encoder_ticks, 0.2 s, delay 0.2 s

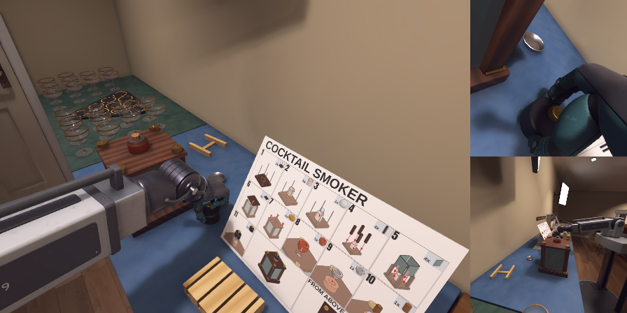R joints 1 79 39 10 -43 -16, 668 27 911, 1 0 -100, 98 17 1, 48, tips 16 15 122, 24 78 123, 7 78 123, -9 30 73, -17 31 63. Torso joints 706. Base. Camera 293 -368 1457, 65 52 -56, 61 -79 -2
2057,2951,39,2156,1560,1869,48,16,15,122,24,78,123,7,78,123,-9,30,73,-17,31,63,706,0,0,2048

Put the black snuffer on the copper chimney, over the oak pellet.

2057,3066,30,2140,1445,1893,33,17,42,115,23,66,122,6,63,119,-9,28,67,-17,30,59,706,0,0,2048
